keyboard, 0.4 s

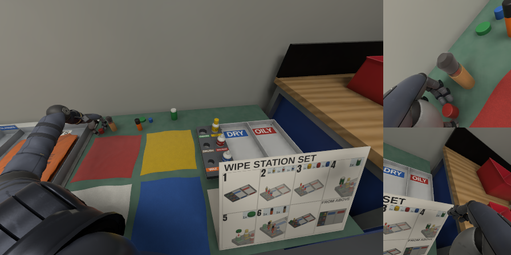R 403 233 111, 0 100 0, 41 0 91, 96, tips 15 -12 123, 21 106 124, 4 106 125, -13 107 122, -28 104 102. L -508 546 545, 0 100 0, -22 0 -98, 31, tips 15 -23 124, 23 -69 126, 6 -70 125, -10 -40 66, -21 -39 60. Base. Head 24 44. Camera 565, 0 69 72, 100 0 0

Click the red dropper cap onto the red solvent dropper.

L> x13 thumb 0 -5 0 index 0 8 0 middle 0 5 1
